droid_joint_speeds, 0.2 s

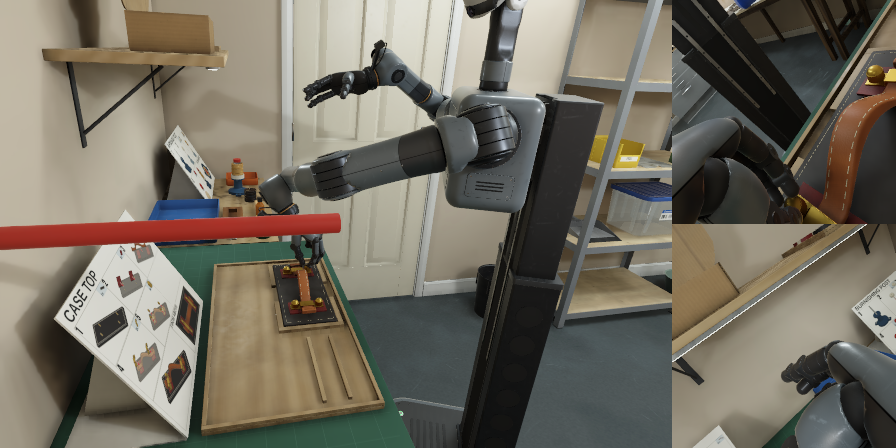R joints 9 81 21 136 -103 53 -75, 461 -119 1329, 35 85 -40, 91 -40 -5, 96, tips 17 -13 122, 29 106 123, 6 107 125, -18 107 121. L joints 69 17 -81 66 106 -95 -123, 475 2 878, 0 1 -100, 100 -5 0, 8, tips 16 -36 123, 25 -59 124, 6 -61 125, -13 -42 62. Torso joints 752. Base. Camera 218 1036 1440, 15 -91 -38, -98 -19 5

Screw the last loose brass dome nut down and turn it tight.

[-0.01, 0.00, 0.01, 0.01, 0.00, 0.00, 0.00, 0.00, 0.000, 0.000, 0.000, 0.000, 0.000, 0.000, 0.000, 0.000, 0.000, 0.000, 0.000, 0.000, -0.23, 0.48, 0.22, 0.45, 0.19, 0.68, 1.19, 0.89, 0.000, 0.000, 0.000, 0.000, 0.000, 0.000, 0.000, 0.000, 0.000, 0.000, 0.000, 0.000, 0.001, 0.000, 0.000, 0.00]
